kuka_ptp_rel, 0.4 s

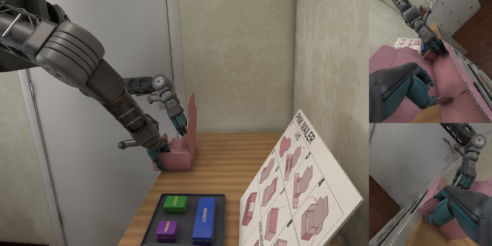R joints 71 27 -124 91 31 -5 22, 432 0 842, 21 11 -97, 5 99 12, 4, tips 16 38 124, 21 58 125, 4 58 124, -13 57 122. L joints 8 31 -21 97 62 -58 -78, 512 190 903, 39 0 -92, -9 99 -3, 26, tips 16 -27 124, 21 -68 125, 5 -66 125, -12 -67 122. Torso joints 658. Base. Camera 535 -976 1283, -1 96 -28, 100 -1 -7

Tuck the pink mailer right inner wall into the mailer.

R: PTP_REL {A1 -0.01, A2 -0.05, A3 0.01, A4 -0.06, A5 0.01, A6 0.02, A7 0.00}
R: GRIP(0.4)
R: SET_thumb({thumb_x -1.8, thumb_y -9.2, thumb_z 3.3})
R: SET_index({index_x 0.4, index_y 4.5, index_z 2.4})
R: SET_middle({middle_x -0.3, middle_y 3.4, middle_z 1.4})
R: SET_ring({ring_x 0.1, ring_y 1.1, ring_z 0.5})
L: PTP_REL {A1 -2.93, A2 -1.05, A3 4.36, A4 2.01, A5 4.93, A6 -0.57, A7 8.86}
L: GRIP(25.1)
